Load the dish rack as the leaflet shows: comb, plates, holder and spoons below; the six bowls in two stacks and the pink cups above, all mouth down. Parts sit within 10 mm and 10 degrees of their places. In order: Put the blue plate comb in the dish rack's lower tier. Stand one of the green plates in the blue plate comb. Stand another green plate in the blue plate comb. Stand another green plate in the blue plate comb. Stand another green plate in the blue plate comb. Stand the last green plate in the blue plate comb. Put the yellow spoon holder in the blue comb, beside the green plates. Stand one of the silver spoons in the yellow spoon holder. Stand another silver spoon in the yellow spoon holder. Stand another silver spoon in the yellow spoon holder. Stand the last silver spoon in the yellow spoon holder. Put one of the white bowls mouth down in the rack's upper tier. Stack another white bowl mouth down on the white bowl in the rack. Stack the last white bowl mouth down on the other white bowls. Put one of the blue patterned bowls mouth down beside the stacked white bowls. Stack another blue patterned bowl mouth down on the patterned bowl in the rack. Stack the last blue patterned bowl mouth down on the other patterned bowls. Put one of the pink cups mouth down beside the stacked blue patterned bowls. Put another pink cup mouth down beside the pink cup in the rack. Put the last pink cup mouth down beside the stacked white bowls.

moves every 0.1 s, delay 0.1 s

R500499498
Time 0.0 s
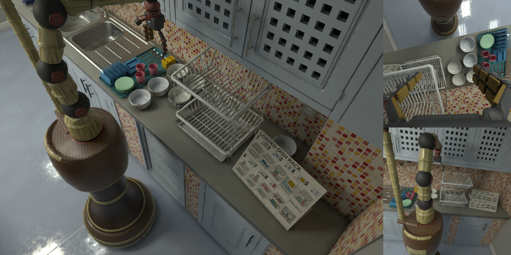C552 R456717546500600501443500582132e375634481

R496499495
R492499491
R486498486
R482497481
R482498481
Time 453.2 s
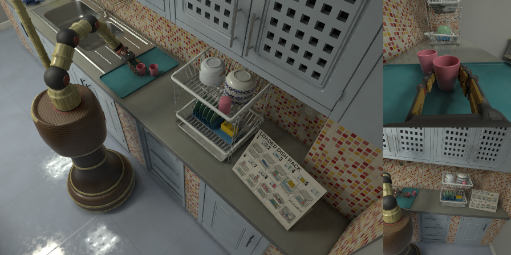C552 R407843650569521430429500430058e343744638

R499497499500500500492
R499493500
R497488501
R496482502
R495479503
R496481503
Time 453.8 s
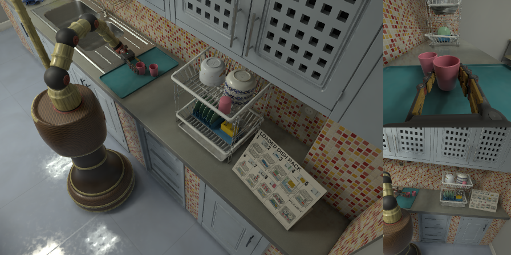C552 R406839651569521430429500430057e342741638

R497486502
R498491501
hold
R499498498
hold
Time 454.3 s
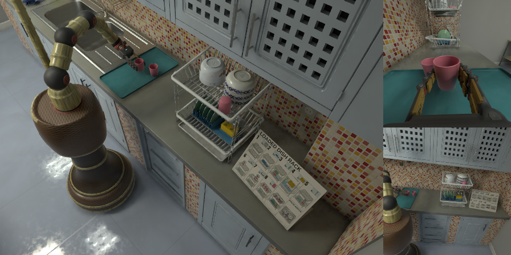C552 R405833653569521430429500430057e341737637

R499497497501500500500
R495493493504500502500
R490489487509500503500
R485484480514501505500
R483481474517501506500
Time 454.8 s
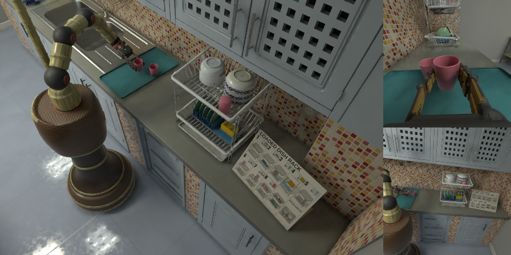C552 R403832650568526432429503430057e340730634

R485481470518502507500
R489484468518502507500
R496488467519502507500
R501490466519502506500
R506492464519502505500
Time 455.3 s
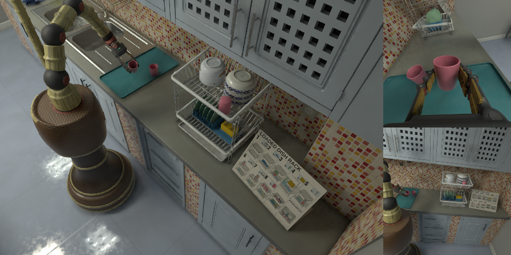C552 R397824635563554445427517434057e337701615

R509494462519501504500
R511495462519501504500
R513495463518501504500
R515496464518501504500
R515497465519501504500
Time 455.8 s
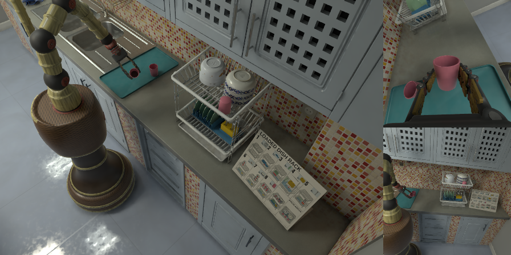C552 R403822616557575467424533444057e339682588

R515496466519501504500
R513495469517501503500
R507496481511501502500e494497472
hold
R499498500
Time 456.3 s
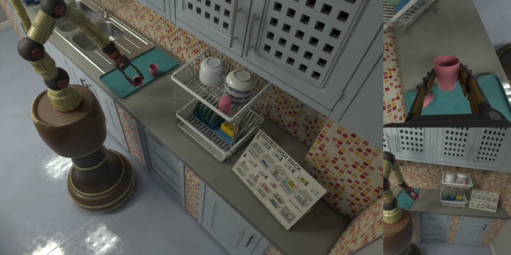C552 R410821600552585491421543457057e337675563

hold
hold
R500499497
R502499496502500500500
R504500495504501500500
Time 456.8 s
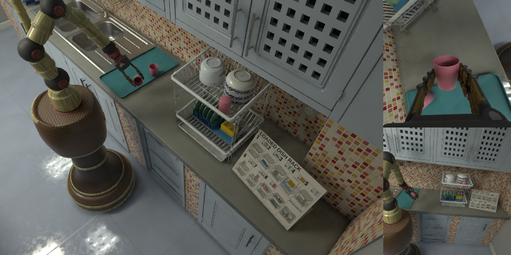C552 R410821600552585491421543457057e337675563

R505502493505501501500
R507503490506501501500
R508503489508501502500
R509502487510501502500
R509502485510501502500
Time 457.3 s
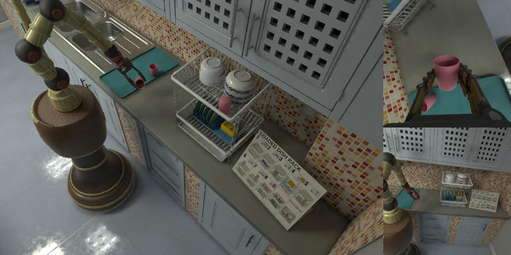C552 R414823597550587499419546463057e337676558

R508501485511502502500
R508500485512502502500
R507498484513501502500
R506496484513501502500
R504495483512501502500
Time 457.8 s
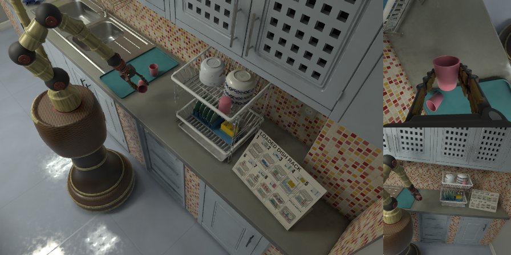C552 R419824589546587516416549475057e334679549

R503495484512502502500e502499491
R503494484512502502500e504497492
R503492485511501501500e505497493
R500492485510501502500
R499491486509502501500
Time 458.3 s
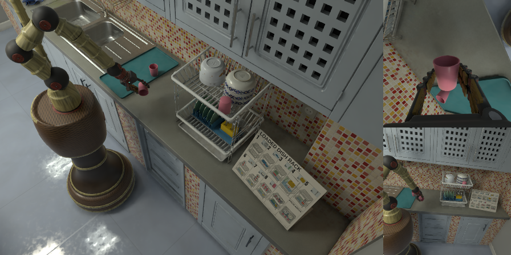C552 R421822581543583534414550488057e334678543

R498492487508501501500
R498491490507501501500
R498493492506501501500e502499496
R499494494504501501500e499502497
R499496495503500500500e501501498
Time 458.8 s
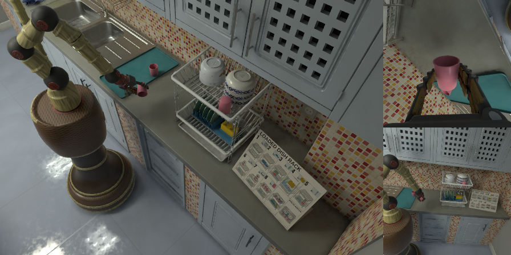C552 R421818576543579545413549497057e335676540

R499496497501500500500e502501499
Re502501500
hold
hold
R503503492508501501500
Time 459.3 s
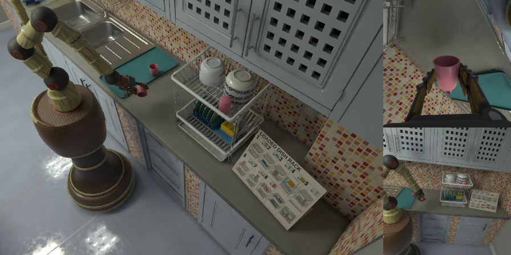C552 R420817575542578547413549498057e334677540

R506508484516501501500
R508510479520502501500
R508510479520502501500
R506509480520502501500
R506509481520503501500
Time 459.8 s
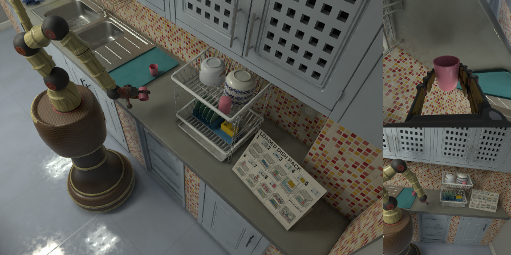C552 R423821568542567562412546510057e348684532

R506509481519503501500
R507509481519502501500
R507509481519502501500
R507510481519502502500
R507510481519503501500
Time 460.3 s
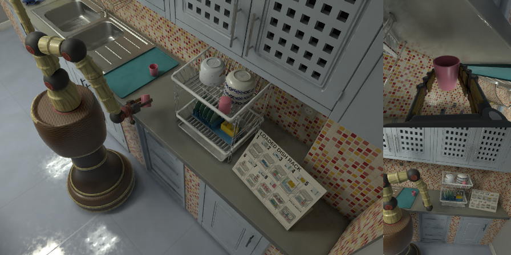C552 R428827557543539582411535529057e367702515

R507509481519503501500
R506509481519503501500
R507509481519502501500
R507509482519502501500
R507509482519503502500
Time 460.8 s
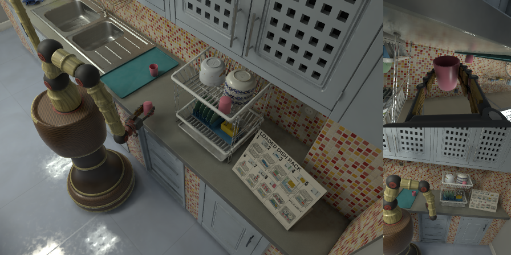C552 R432833546545509589412520543057e379726498

R507509481519503502500
R506509482518503501500
R504513487514502501500
R502516492509502500500
R500516497504501500500
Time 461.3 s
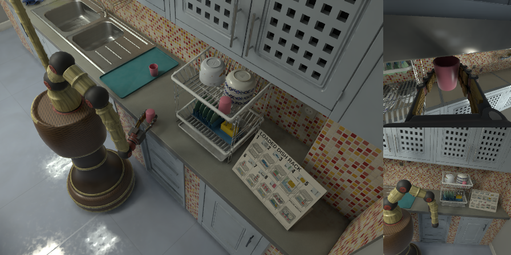C552 R436839537548482586413502549057e385750489

R499514500
R499507501
R499502501
hold
hold
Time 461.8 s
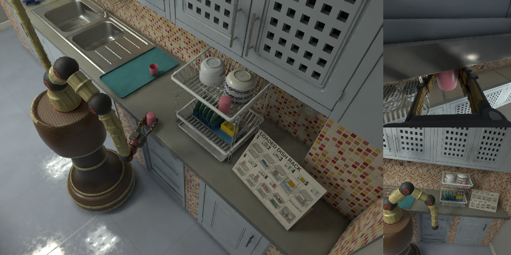C552 R437844536548478585413500549057e386758488

R500500501499500501522
R500499501
hold
R499498501498500500500
R498496501493500503500
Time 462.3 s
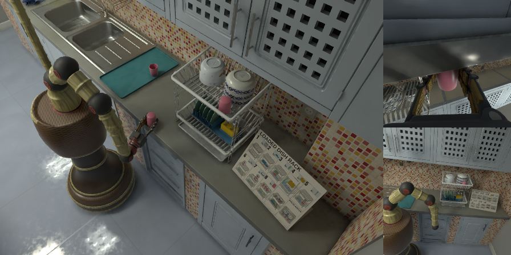C552 R437845536548479585413500549060e386757488

R498492501488500507500
R498490501485500509500
R498491501484500509500
R499492501484499509500
R500493500484499509500
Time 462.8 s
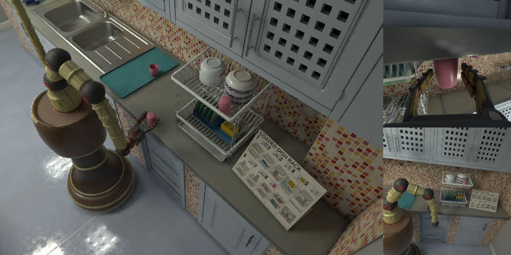C552 R437841536550505586414500550079e382739490

R500493500484499508500e486460518
R499493501485499508500
R499493501485500509500
R499494501485500509500
R499494500484499509500
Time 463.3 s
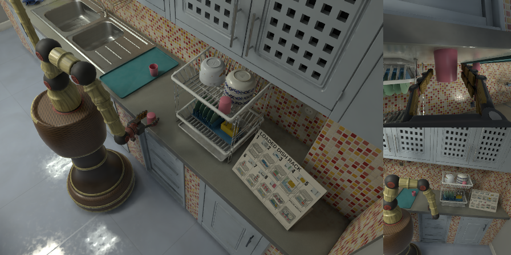C552 R437839536547537581413500550079e375718498

R499495500484499509500
R499495501485499509500
R499495500486500508500
R499496500491500505500
R499497501496500502500
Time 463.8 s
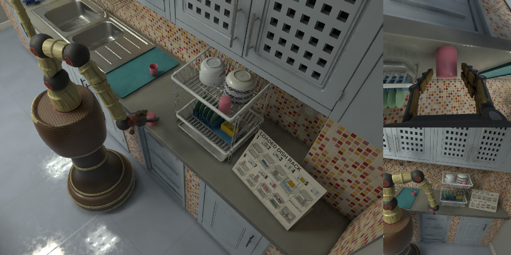C552 R437837536539563567413500550079e370701509

hold
R500498500500500500466
R499498500
hold
hold
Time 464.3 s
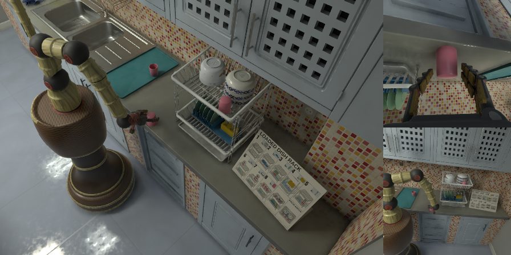C552 R437837536538564566413500550079e369699511

hold
hold
hold
hold
hold
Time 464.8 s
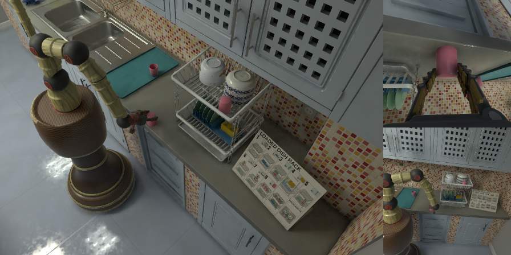C552 R437837536538564566413500550056e369699511

hold
R499497501
R499493501
R499488501
R499482500
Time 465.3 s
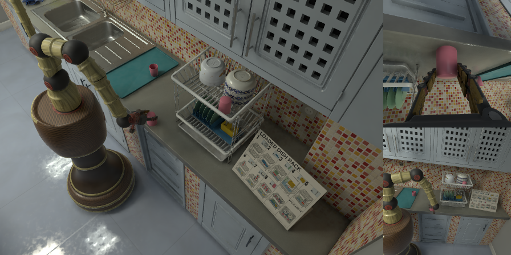C552 R437835536538564566413500550055e369698511

R499479500
R498480500
R499485501
R499491501
R499496501
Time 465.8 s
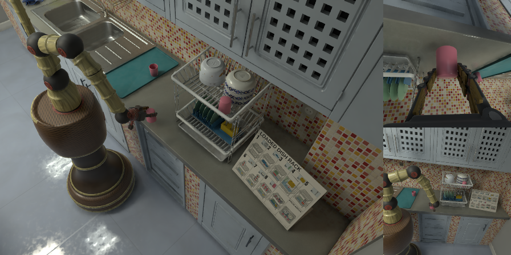C552 R437827536538565566413500550055e365692513

hold
hold
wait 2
R498498502
hold
hold
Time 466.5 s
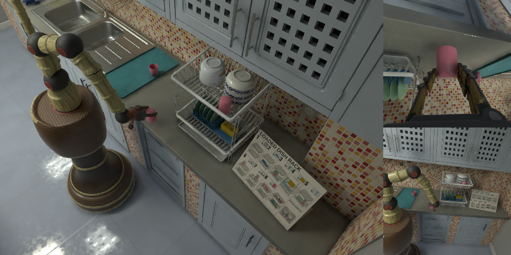C552 R437827536538564566413500550055e364692513

hold
R507489498501500499500
R516478495501501499500
R525466491502502499500
R529458488502503499500
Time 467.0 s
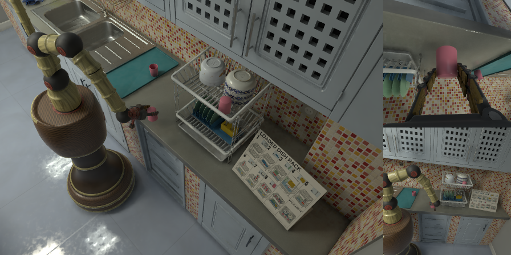C552 R440822535539563567414500550055e364690514

R530453485502503499500
R527452483502502499500
R524452481501502499500
R522451479500502499500
R519450478499502499500e492488501
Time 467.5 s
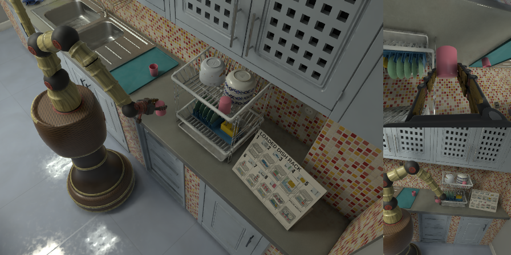C552 R455799527542561567416499554055e362682514

R517450477499502499500e492491501
R516449477499502499500
R515449476498501500500
R515449476498501500500
R515450478498502500500
